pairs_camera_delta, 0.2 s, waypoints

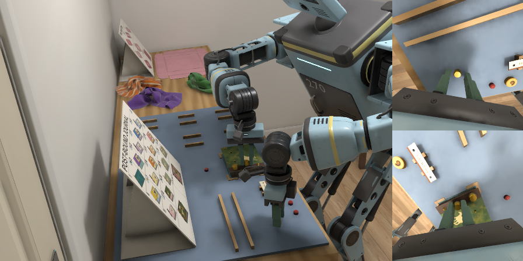R 160 96 1361, 10 89 44, -99 4 13, 17. L 219 232 1143, 10 90 43, 36 -44 82, 32. Base. Camera 763, -9 -89 -44

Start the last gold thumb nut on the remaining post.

R: position x=+0 y=+4 z=+2 grip=-7 | L: position x=+1 y=+5 z=+3 rotation rx=+0.0 ry=-0.1 rz=+0.1 | base forward=+0 left=+0 turn_left=+0.0
